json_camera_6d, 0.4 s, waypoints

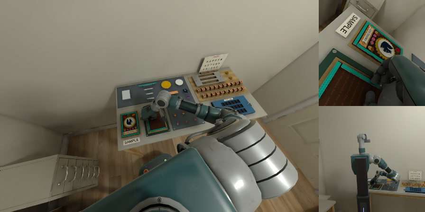R -64 88 706, 8 48 87, -98 17 0, 7, tips 17 31 106, 18 62 108, 6 43 73, -10 41 64, -21 40 57. Base. Head -28 60. Camera 667, 0 -49 -87
{"arm": {"position": [-0.064, 0.088, 0.706], "rotation": [0.154, 0.861, -0.484, -0.985, 0.173, -0.004], "gripper": 0.007, "thumb": [0.017, 0.031, 0.106], "index": [0.018, 0.062, 0.108], "middle": [0.006, 0.043, 0.073], "ring": [-0.010, 0.041, 0.064], "little": [-0.021, 0.040, 0.057]}, "base": [0.000, 0.000, 0.000], "head": [-0.482, 1.055]}

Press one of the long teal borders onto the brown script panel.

{"arm": {"position": [-0.062, 0.094, 0.715], "rotation": [0.154, 0.859, -0.488, -0.984, 0.180, 0.007], "gripper": 0.007, "thumb": [0.017, 0.031, 0.106], "index": [0.017, 0.063, 0.109], "middle": [0.006, 0.044, 0.074], "ring": [-0.010, 0.040, 0.066], "little": [-0.021, 0.040, 0.060]}, "base": [0.000, 0.000, 0.000], "head": [-0.482, 1.055]}
